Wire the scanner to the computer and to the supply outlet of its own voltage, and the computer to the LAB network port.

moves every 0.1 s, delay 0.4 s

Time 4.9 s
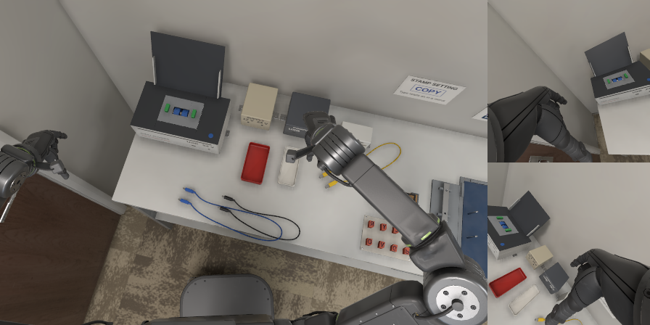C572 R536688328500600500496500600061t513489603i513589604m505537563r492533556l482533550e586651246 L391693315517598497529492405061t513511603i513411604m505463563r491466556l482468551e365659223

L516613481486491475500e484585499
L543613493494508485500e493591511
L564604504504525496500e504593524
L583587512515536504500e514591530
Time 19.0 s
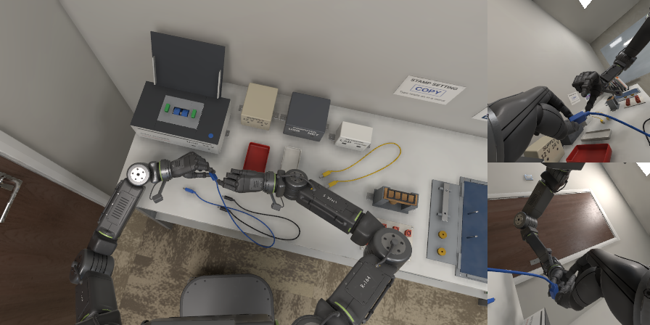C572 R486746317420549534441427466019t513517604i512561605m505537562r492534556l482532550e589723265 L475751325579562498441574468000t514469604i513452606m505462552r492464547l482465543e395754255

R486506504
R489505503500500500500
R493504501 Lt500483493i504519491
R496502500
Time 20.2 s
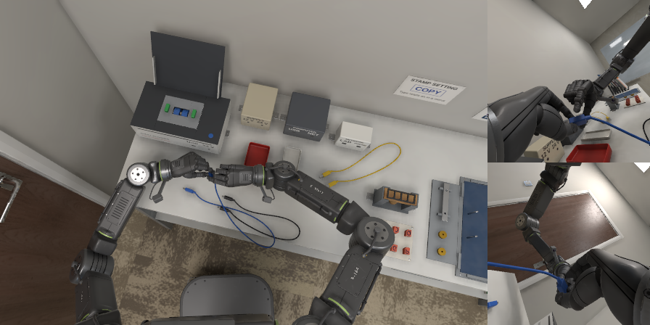C572 R479750321418550526443425465015t513520605i512558605m505537562r492534556l482532550e581725272 L475751325579562497441574468000t511470604i514454605m505462552r492464547l482465543e395754255

Rt499500500i501495500 Lt506481493
Ri500495500
Rt500499500i500495500 Lt508482493i500517492
Ri500494500
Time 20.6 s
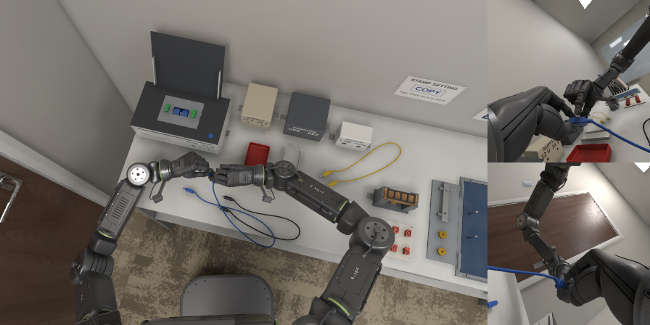C572 R479750321418550526443425465007t513525605i513552605m505537562r492534556l482532550e581725272 L475751325579562497441574468000t510469604i517454605m505462552r492464547l482465543e395754255

Ri501494499
Rt500508498i501493497r500500499 Lt509481492
Rt501514496i502489495m500500497r500500497l501500498
Rt501516495i502488494
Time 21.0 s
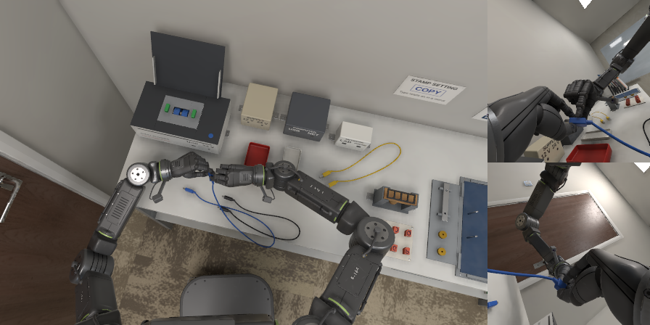C572 R479750321418550526443425465005t512524605i513548606m505537562r492534556l482532550e581725272 L475751325579562498441574468000t510469604i516454605m505462552r492464547l482465543e395754255

Ri503486494l501500498
Rt501510498i502491497m500500497r500500498l501500498 Lt510480492i502516493
Rt501503499i500498499r500500498l500500498
Rt501505499i498498499m500500498r500500498 Lt511479492i502513494
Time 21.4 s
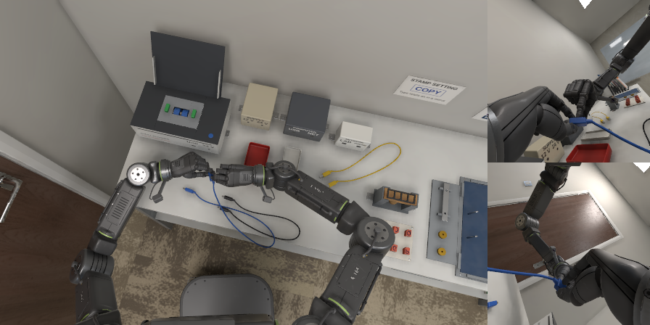C572 R479750321418550526443425465002t513526604i514545605m505537560r492534554l482532549e581725272 L475751325579562497441574468000t510470604i515454605m505462552r492464547l482465543e395754255

Rt501507498i499495498r500501498l500501499
Rt502508498i501493498m500500499
Rt501497501i500502501m500500506r500500505l500500504
Rt501503499i500499499m500500505r500500505
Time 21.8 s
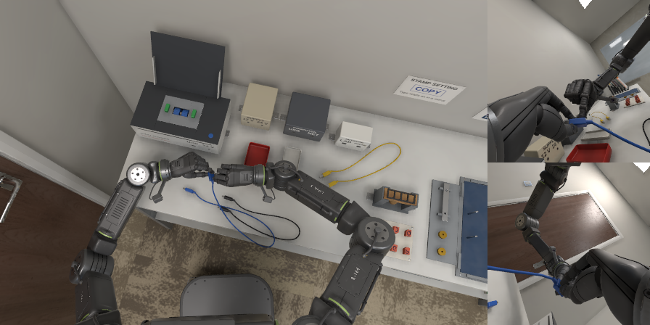C572 R479750321418550526443425465000t512531603i516539604m505537557r492534552l483532547e581725272 L475751325579562497441574468000t510471604i514455605m505462552r492464547l482465543e395754255

Rt502512497i501491496m500500502r500500501l500500501
Rt503518493i503485492m500500497l500500498
Rl501500498 Lt511478492i502513495
Ri501486493m500500497r500500498l501501498
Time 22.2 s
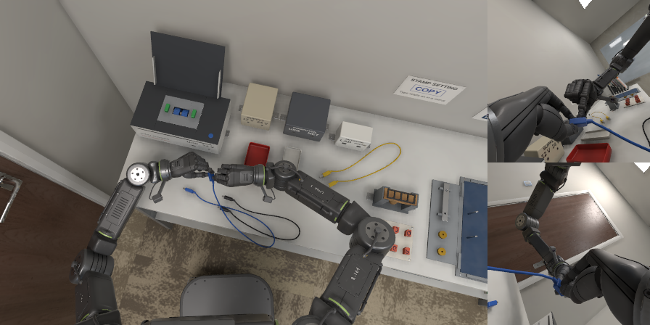C572 R479750321418550526443425465000t512531604i516540604m505536558r492534551l482533547e581725272 L475751325579562497441574468000t511471605i514455605m505462552r492464547l482465543e395754255

Rm500500497r500500498l501501498
Rt504514494i502490495m500500498l500500499 Lt511480492i502512495
Rt504504498i500502499m500500502r500500501l500500501 Lt510481492i502511495
Rt503490501i498517502m500500505r500500504l500499503 Lt510482493i502510496
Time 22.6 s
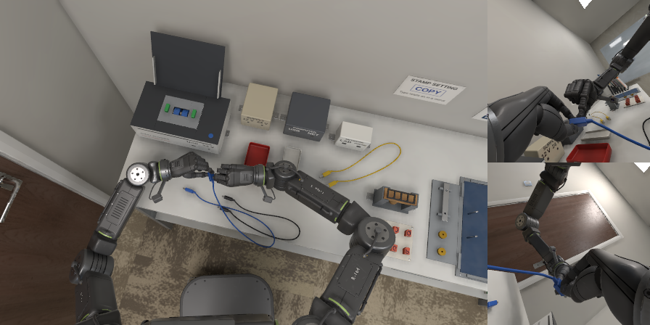C572 R479750321418550526443425465000t510533603i515538603m505536558r492534552l482533547e581725272 L475751325579562498441574468000t511471605i514454605m505462552r492464547l482465543e395754255

Rt503485501i498522502m500500505
Ri498522502m500500502r500500502l500500503
Rt501489501i499516500m500500502r500500501 Lt507483494
Rt500496501i499505500l500500501 Lt500486495
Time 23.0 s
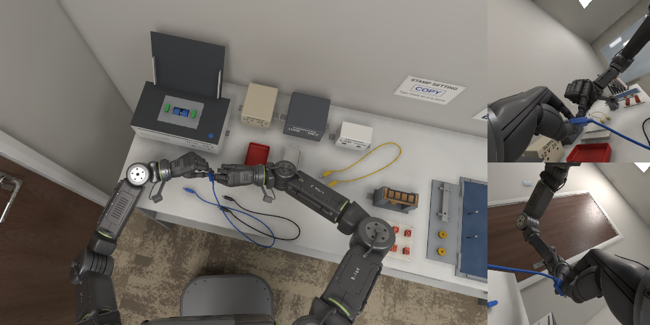C572 R479750321418550526443425465000t510533603i515540603m505536557r492534552l482533547e581725272 L475751325579562497441574468001t511472605i514455605m505462552r492464547l482465543e395754255

Rt500499500i500499500 Lt497487496i502513495
Ri500496500 Lt496488496
hold
R501498499
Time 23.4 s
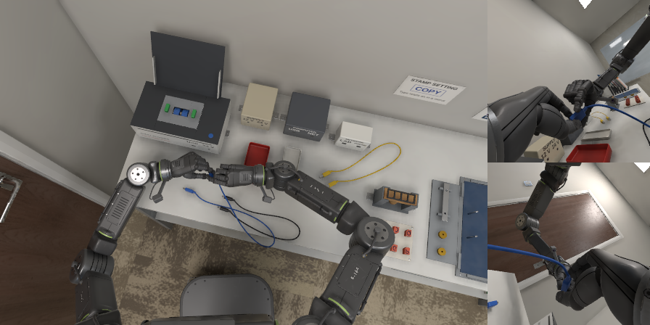C572 R479750321418550526443425465019t513518604i513563605m505536561r492534555l482533550e581725272 L475751325579562497441574468000t520469604i514452606m505462552r492464547l482465543e395754255

R504497498
R510493496
R517489493
R523486491501501500500 L498500498499499501500
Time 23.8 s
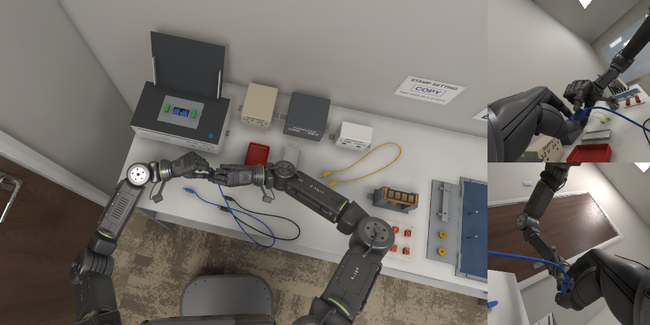C572 R479750321418550526443425465019t513517604i513562605m505536562r492534555l482533550e581725272 L475751325579562497441574468000t517469604i514452606m505462552r492464547l482465543e395754255

R526485490501502500500 L493503495496495503500
R526487490502504500500 L487506492493491506500t498487495
R524492492503506500500 L482509489490487509500
R519496494504506500500 L479512488488485511500
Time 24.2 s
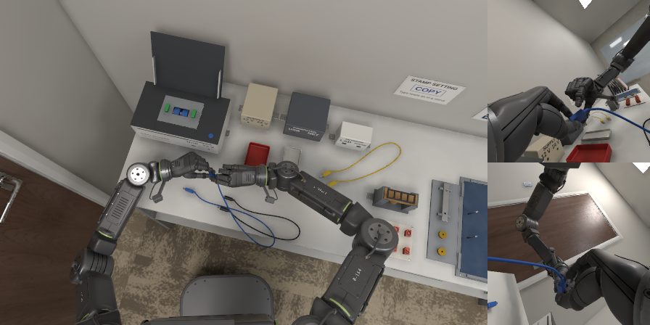C572 R482749320418550526443425465019t513517604i513561605m505536562r492534555l482533550e583724271 L475751325579562497441574468000t517469604i514452606m505462552r492464547l482465543e395754255

L478514487486484512500
R504500498 L478515488486484512500
R500500499 L478516489486484512500
L479517489486484513500
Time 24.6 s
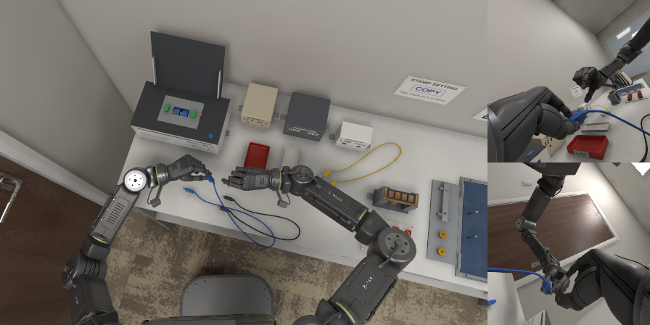C572 R491744317419550531442426466019t513517604i513561605m505536562r492534555l482533550e591721264 L471753323575566500440568457000t515469604i514452606m505462552r492464547l482465543e389752251

L480518488486483513500
L481519489486483512500
L481521490486483512500
L482524491486484512500
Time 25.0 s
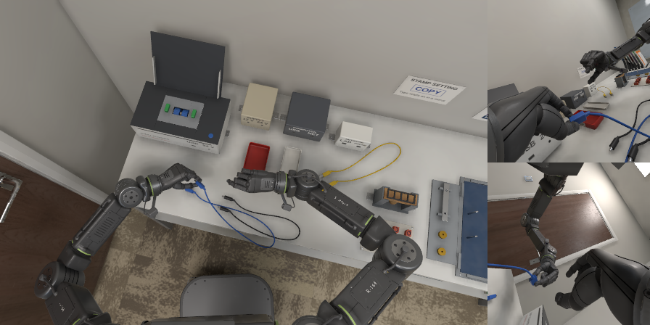C572 R494744317420549535440427466019t513517604i513561605m505536562r492534555l482533550e593721261 L463759319564577501442550435000t514469604i514452606m505462552r492464547l482465543e377745245

L483528491486484513500
L484533491488485511500
L486538492490487510500
L489538493493491507500
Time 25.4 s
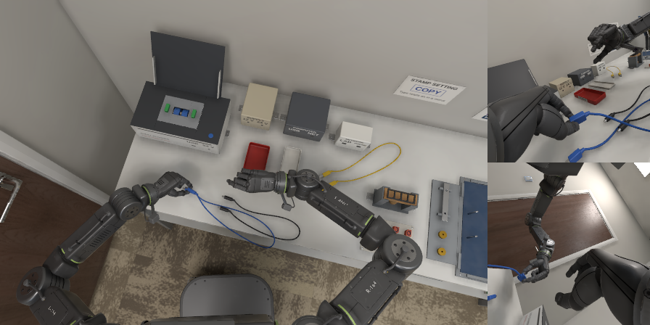C572 R494744317420549535441427466019t513517604i513561605m505536562r492534555l482533550e593721261 L456766315552586499451529418000t514469604i514452606m505462552r492464547l482465543e371740242

L494531495
L497520497t500493497i501508497
L499509499t500499500i500501500
Lt500501500i500499500
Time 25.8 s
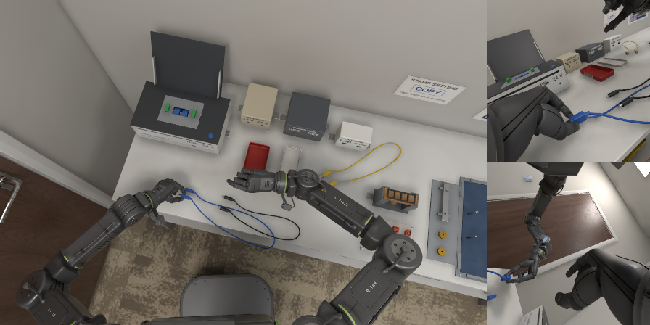C572 R494744317420549535441427466019t513517604i513561605m505536562r492534555l482533550e593721261 L450777312540591494465510407000t514469604i514452606m505462552r492464547l482465543e371742239

L500500499t500501500i500498500
Lt500502500i500498500
Lt500502500i500498500
Lt500507500i500493500m500500502r500501501l500501502
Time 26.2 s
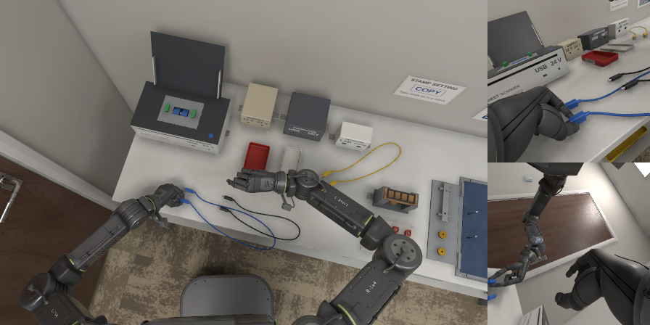C572 R494744317420549535441427466019t513517604i513561605m505536562r492534555l482533550e593721261 L448786311537592492468505405002t514471605i514451606m505462552r492464547l482465543e372744238

Lt499510500i499489499m500501506r500502505l500501504
Lm500501504r500501504
Li499495500m500501506r500501503
Lm500500505r500500502l500500501
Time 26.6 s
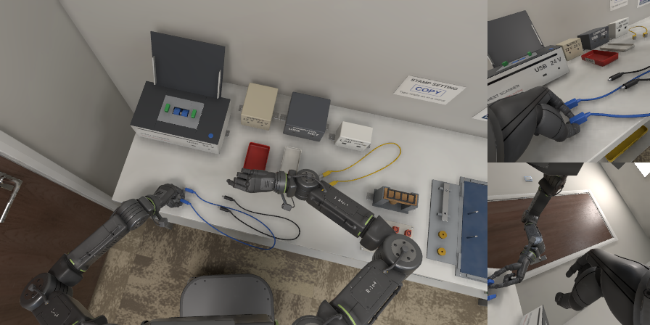C572 R494744317420549535441427466019t513517604i513561605m505536562r492534555l482533550e593721261 L448786311537592492468505405004t514473605i514449606m505462552r492464547l482465543e372744238

Ll500500501
Lr500500502l500500501
Lm500500501r500501503l501501503
hold
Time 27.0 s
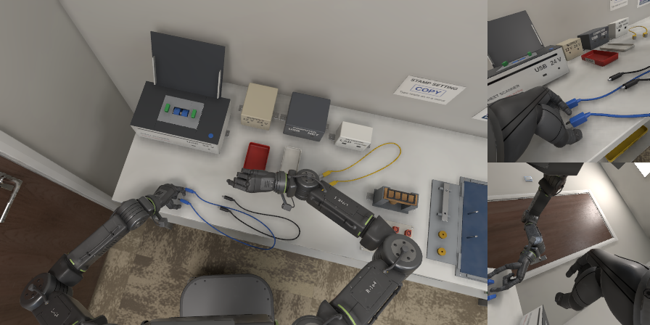C572 R494744317420549535441427466019t513517604i513561605m505536562r492534555l482533550e593721261 L448786311537592492468505405018t513482605i513438605m505464559r492466551l482466547e372744238

Ll500500501
L500496499
L500490499
L500482499l501500501
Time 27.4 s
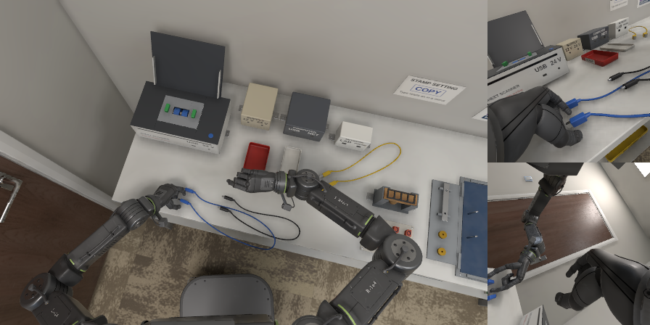C572 R494744317420549535441427466019t513517604i513561605m505536562r492534555l482533550e593721261 L448786311537592492468505405019t513483605i513438606m505464562r492467555l482467550e372744238

L500475499
L500472499
L500475499
L500483499
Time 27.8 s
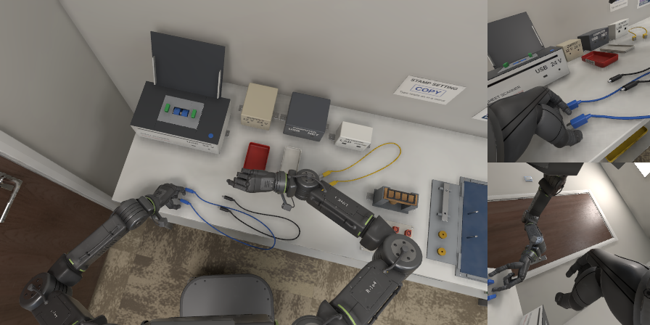C572 R494744317420549535441427466019t513517604i513561605m505536562r492534555l482533550e593721261 L448785311537592492468505405019t513483605i513438606m505464562r492467555l482467549e372744238

L500490499
L500496499
hold
hold
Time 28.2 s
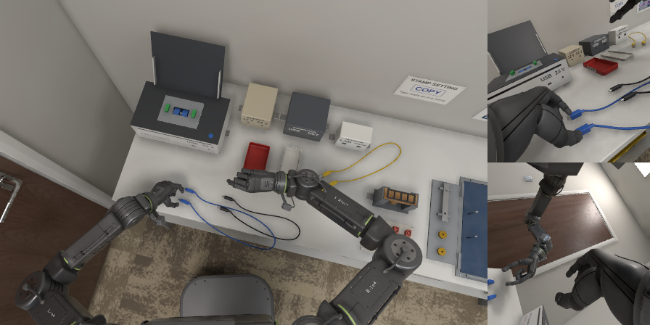C572 R494744317420549535441427466019t513517604i513561605m505536562r492534555l482533550e593721261 L448775311537593493468505405019t513483605i513438606m505464562r492467555l483467550e370741239

R506496496 L498491500501500504500t500495500i500506500
R510493495 L496482500502500508500
R505496497 L498475499504500513500t500498500i500503500
R495502502 L501476498506500516500t500494499i501507498m500500499l500500499
R491505503 L505490498507500519500t500498500i500501500m500500501l499500500
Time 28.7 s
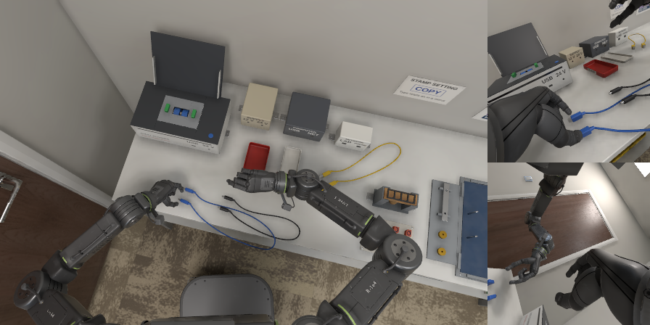C572 R494744317420549535441427466019t513517604i513561605m505536562r492534555l482533550e593721261 L448774311537592492468505405019t513483605i513438606m505464562r492467555l483467550e370740240

L507507498507499519500m500500501
L506520497505499514500e512509509
R500499499 L504523497504500508500l501500500
L502516497502500504500l501500500
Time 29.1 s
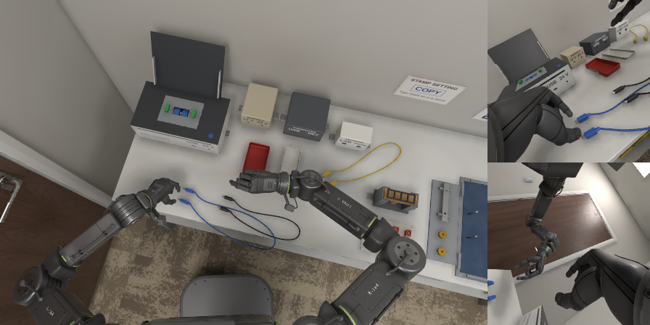C572 R495743317420549535441427466019t513517604i513561605m505536562r492534555l482533550e594720261 L447767311522598498467505406009t513477604i513446605m505464562r492467555l482467550e371738245

L501508498
hold
hold
hold
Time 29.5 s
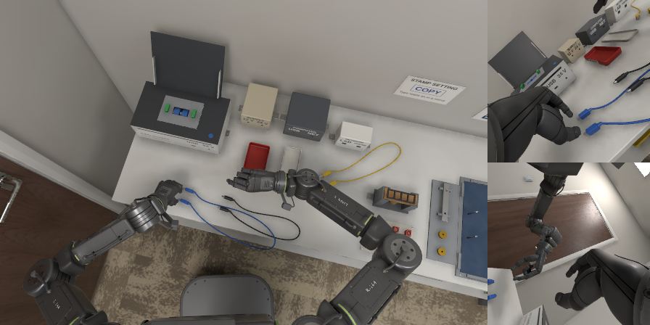C572 R494744317420549535441427466019t513517604i513561605m505536562r492534555l482533550e593721261 L448772311507600503467505406010t513477605i513444606m505464563r492467555l482467550e374741247

L500504499500501500500
L500510499
L499516499
L500520499
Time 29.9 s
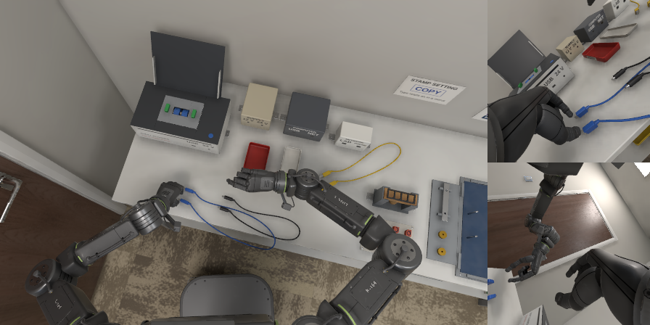C572 R494744317420549535441427466019t513517604i513561605m505536562r492534555l482533550e593721261 L448774311505600504467505406010t513477605i513444606m505464563r492467555l482467550e375742247

L500522499
L500522499
L500518499
L500512499
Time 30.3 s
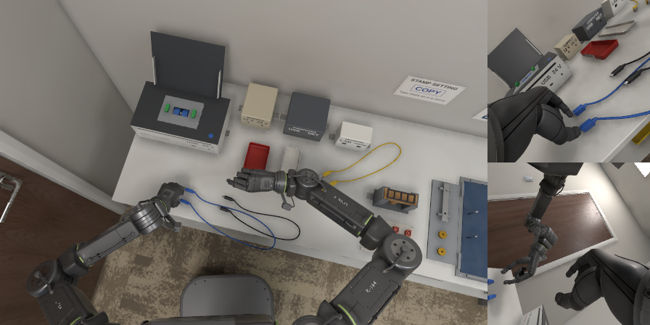C572 R494744317420549535441427466019t513517604i513561605m505536562r492534555l482533550e593721261 L448779311505600503466505406010t513477605i513444606m505464563r492467555l482467550e375743245

L500506499
hold
hold
Lt500497500i500505500
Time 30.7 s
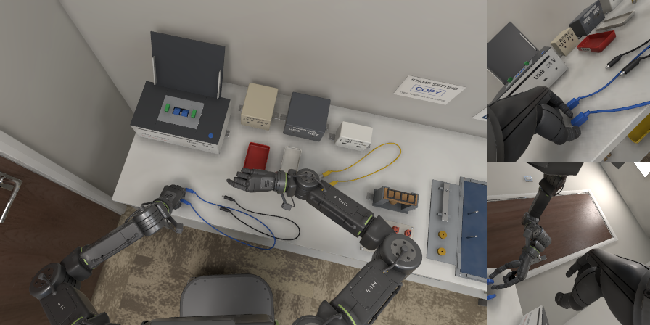C572 R494744317420549535441427466019t513517604i513561605m505536562r492534555l482533550e593721261 L448786311505600504466505406010t513477605i513444606m505464563r492467555l482467550e376745244

Lt500495500i501507500
L500500499t500495500i501507500
Lt500495500i501507500
Lt500495500i501507499
Lt500499500i500504499
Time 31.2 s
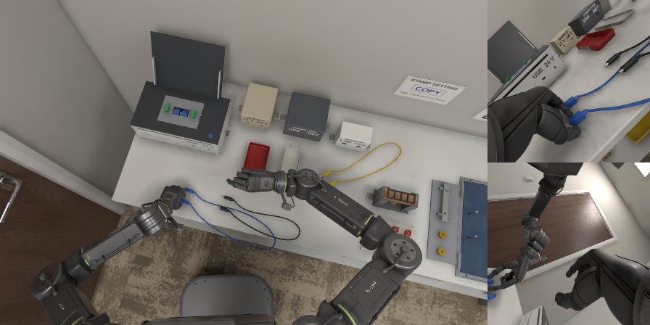C572 R494744317420549535441427466019t513517604i513561605m505536562r492534555l482533550e593721261 L448787311505600504466505406008t513475605i513447606m505464563r492467555l482467550e376746243

Lt500494498i501508497m500500499l500500499
Lt501488495i502512495m500500497r500500498l500500498
Lt501485494i502514494
Lm500500497r500500497l501500498
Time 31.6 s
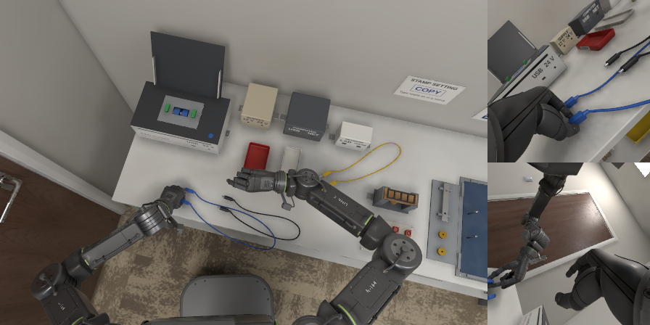C572 R494744317420549535441427466019t513517604i513561605m505536562r492534555l482533550e593721261 L448787311505600504466505406001t513472605i514452607m505464563r492467555l482467550e376746243

Li503514494m500500497l501500498
Lr500500498
Lt502486496m500500497r500500498l500500498
hold
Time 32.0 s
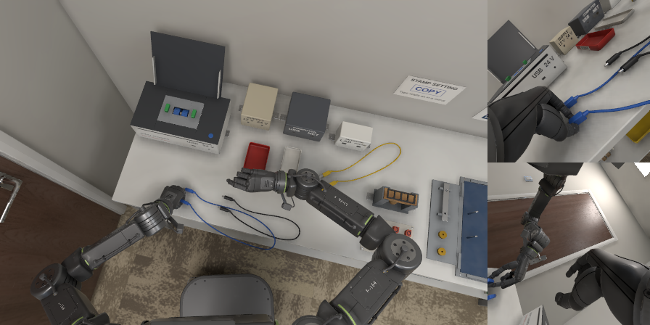C572 R494744317420549535441427466019t513517604i513561605m505536562r492534555l482533550e593721261 L448787311505600504466505406000t513471604i513454606m505464560r492467554l482467549e376746243

Lm500500497r500500498l500500498
hold
L500497499t504483494i500516493m500500498r500499498l500499498
L501486500t505481493i501519492m500499498
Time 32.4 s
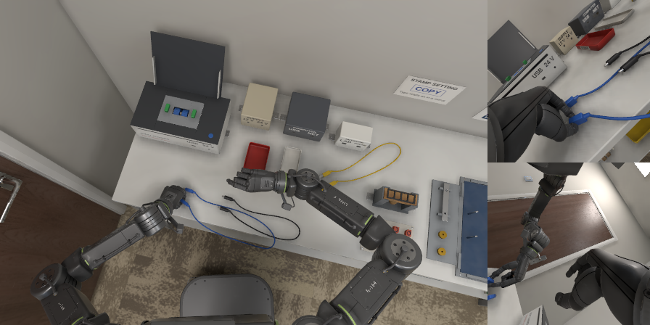C572 R494744317420549535441427466019t513517604i513561605m505536562r492534555l482533550e593721261 L448787311505600504466505406000t512470604i516454606m505463557r492467551l483467546e376746243

L503472501501501499500t505481492
L508462503505506495500r499499499l500499499
L512458505510512491500
L516461506513516488500
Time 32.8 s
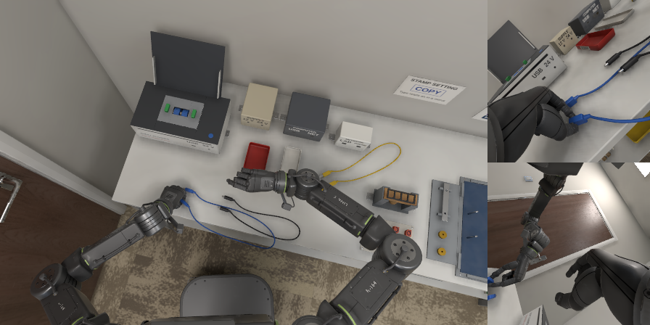C572 R494744317420549535441427466019t513517604i513561605m505536562r492534555l482533550e593721261 L448787311505600504466505406000t512470604i516454606m505463554r492467549l482467544e376746243

L517465507515517487500
L518469508515518486500
L518473509515518486500t501482493i504520491r500499499
L519476509515518486500
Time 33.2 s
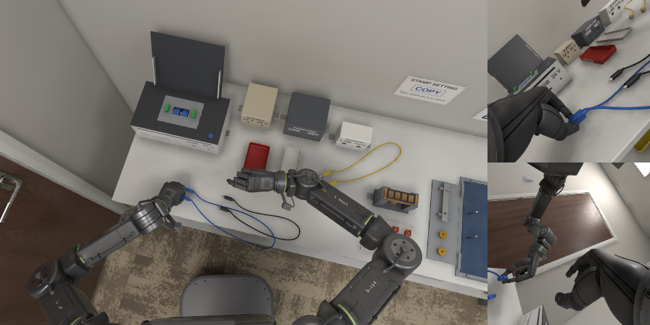C572 R494744317420549535441427466019t513517604i513561605m505536562r492534555l482533550e593721261 L452774313512599510459514410000t514470604i513453606m505462553r492465548l482465543e374742245

L520478509515518486500
L521479509515518486500
R499499499 L522481509515518486500e499478520
R495500498 L519485509513516487500e499473524
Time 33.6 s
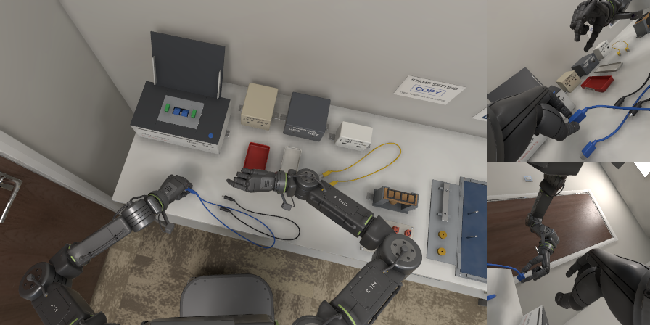C572 R494744317420549535441427466019t513517604i513561605m505536562r492534555l482533550e593721261 L459763316531592522445537425000t514470604i513453606m505462553r491465547l482465543e372739245

R491500497e495500506 L515488509511513489500e502478522
R488501496 L513490509510510491500e509501512
R485502498 L513490507509509492500
R483505501 L514491505508509493500
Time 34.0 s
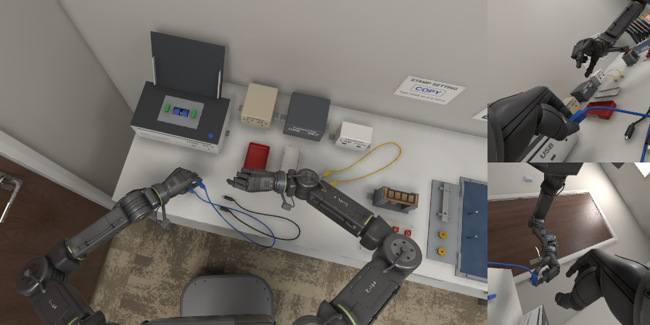C572 R494744317420549535440427466019t513517604i513561605m505536562r492534555l482533550e593721262 L466756319549582528438556444000t514470604i513453606m505462553r492465547l482465543e372736248

R485506502 L510493503507507494500
L506496502504504496500
L502498500
hold
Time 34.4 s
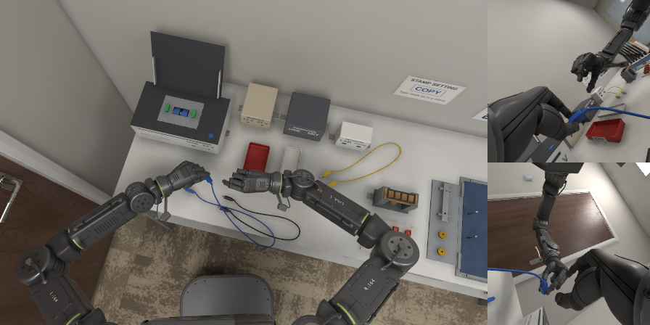C572 R490744317420549535440427466019t513517604i513561605m505536562r492534555l482533550e592721263 L472752323562572530439569461000t514470604i513453606m505462553r492465547l482465543e374734254

hold
hold
hold
Lt500482493i504520491r500499500
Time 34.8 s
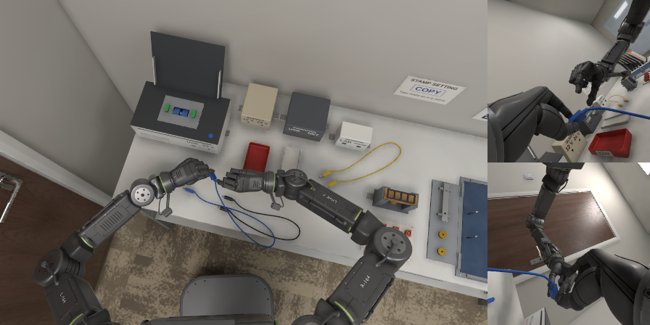C572 R486746318420549535441427466019t513517604i513561605m505536562r492534555l482533550e589723265 L475750325568567530441574469000t514470604i513453606m505462553r492465547l482465543e379742253

hold
hold
hold
hold
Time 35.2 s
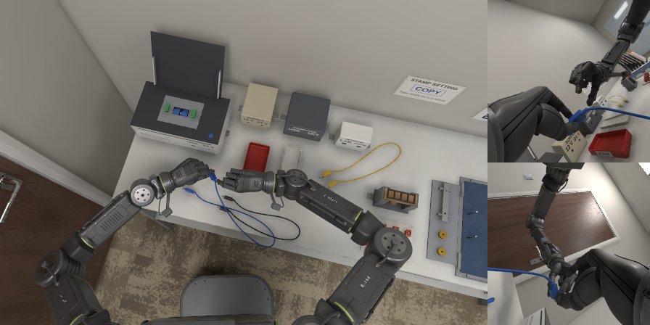C572 R486746318420549535441427466019t513517604i513561605m505536562r492534555l482533550e589723265 L475751325568567530441574469000t514470604i513453606m505462553r492464547l482465543e379742252

hold
R496501500500500501500
R493503501499501501500
R489505503499502501500
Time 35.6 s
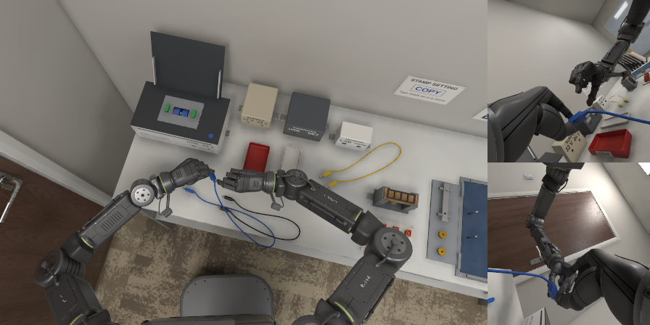C572 R486746318420549535441427466019t513517604i513561605m505536562r492534555l482533550e589723265 L475750324568567530441574469000t512470604i513453606m505462553r492464547l482465543e379742252

R486506504499502501500
R485508505
R485508505
R488507504
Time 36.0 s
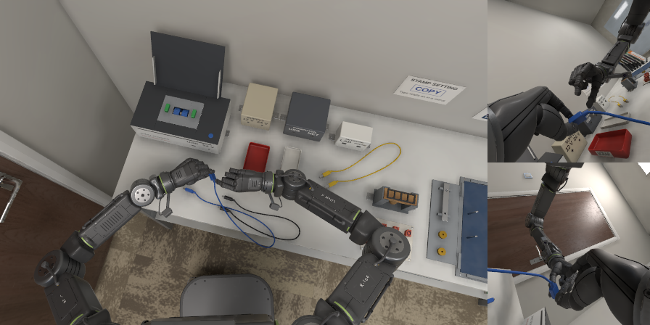C572 R485747318420549535441426467019t513517604i513561605m505536562r492534555l482533550e588724266 L475750324568567530441574469000t512470604i513453606m505462553r492464547l482465543e379742252

R491504502
R495502501
hold
hold
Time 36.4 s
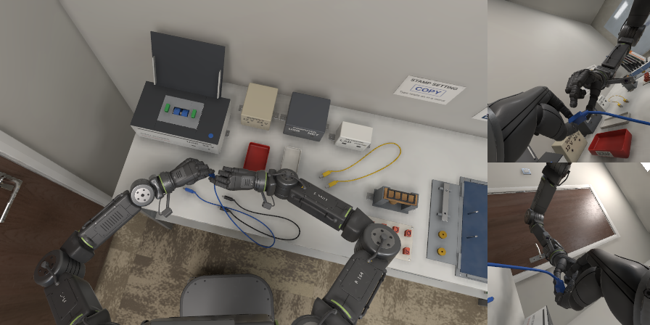C572 R479750320420548536441426469019t513517604i513561605m505536562r492534555l482533550e583727269 L475751325568567530441574469000t512470604i513453606m505462553r492464547l482465543e379742252

Rt500502500i500498500
Rt500504500i500496500 Lt503482493
Ri500496500
Rt500504500i500496500
Rt500504500i500496500
Rt500504500i500496500
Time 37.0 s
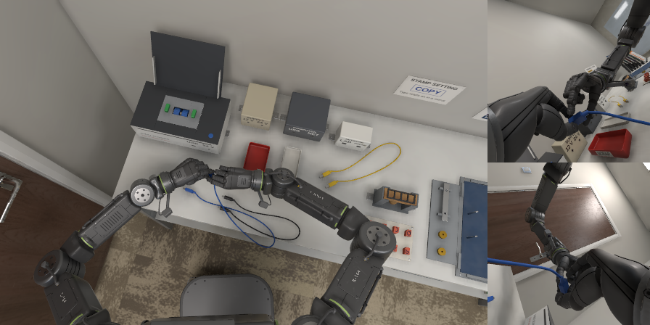C572 R478751321420548536441426469018t513518604i513561605m505536562r492534555l482533550e582728270 L475750324568567530441574469000t512470604i513453606m505462553r492464547l482465543e379742252

Rt500504500i500496500
Rt500504500i500496500
Rt499499500i500495500
Ri500495500
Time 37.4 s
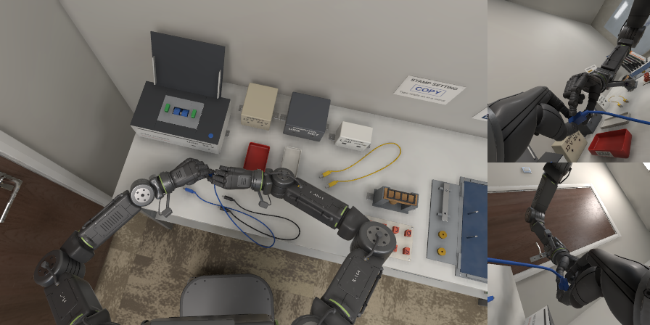C572 R478751321420548536441426469011t513522604i513556605m505536562r492534555l482533550e582728270 L475750324568567530441574469000t512470604i513453606m505462553r492464547l482465543e379742252

Rt500506499i500496499
Rt502515496i502491496m500500498r500500498l500500498
Rt503522493i503485493m500500497
Ri503483493r500500497l501500498
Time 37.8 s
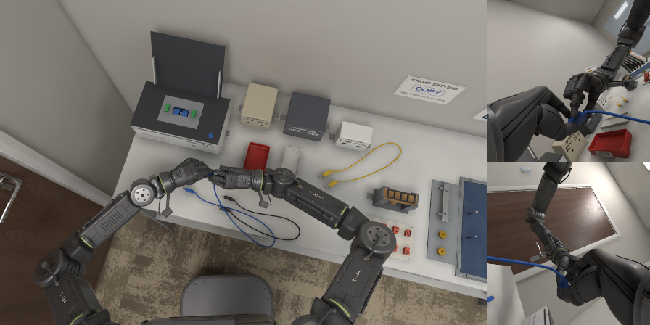C572 R478751321420548536441426469007t513525605i513552606m505536562r492534555l482533550e582728270 L475750324568567530441574469000t512470604i513453606m505462553r492464547l482465543e379742252

Rt502520493m500500497l501500498
Rr500500498
Rm500500497r499500498l500500498
Rr499500498l500500498
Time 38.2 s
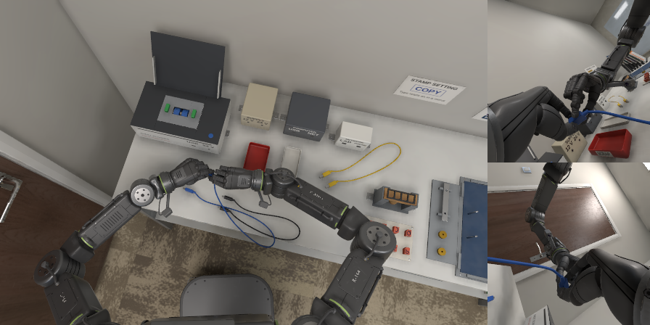C572 R478751321420548536441426469005t513526604i514551605m505536561r492534554l482533549e582728270 L475750324568567530441574469000t512470604i513453606m505462553r492464547l482465543e379742252

hold
Rm500500497r500501498l500501498
hold
hold
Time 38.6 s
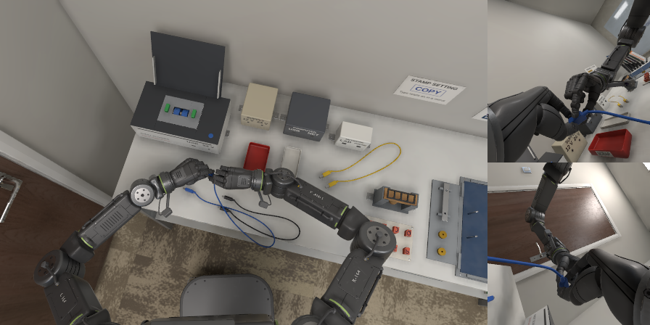C572 R478751321420548536441426469004t513527604i513551605m505537558r492534551l483533547e582728270 L475750324568567530441574469000t512470604i513453606m505462553r492464547l482465543e379742252

Rt502520492i503482492m500501498r500501499l500501499 Lt502491497i502510496
Lt499500500i500501500
Lt500501500i500499500
Lt500501500i500499500
